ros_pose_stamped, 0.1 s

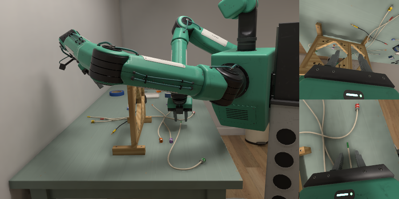R 334 50 838, 18 -44 -88, -93 -38 0, 38. L 574 322 1052, -32 -37 -87, 60 -79 12, 61. Base. Camera -179 1101 1243, 53 -81 -25, -84 -54 -5
right_pose: {position: {x: 0.3342, y: 0.0499, z: 0.8377}, orientation: {x: 0.805, y: -0.541, z: 0.203, w: 0.137}}
right_gripper: {position: 0.0375}
left_pose: {position: {x: 0.5743, y: 0.3225, z: 1.0523}, orientation: {x: 0.921, y: 0.294, z: -0.217, w: 0.133}}
left_gripper: {position: 0.0614}
base: {forward: 0.0000, left: 0.0000, turn_left: 0.000}

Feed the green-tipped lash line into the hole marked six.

right_pose: {position: {x: 0.3338, y: 0.0501, z: 0.8380}, orientation: {x: 0.805, y: -0.541, z: 0.203, w: 0.137}}
right_gripper: {position: 0.0315}
left_pose: {position: {x: 0.5741, y: 0.3229, z: 1.0522}, orientation: {x: 0.921, y: 0.294, z: -0.217, w: 0.134}}
base: {forward: 0.0001, left: 0.0001, turn_left: 0.000}
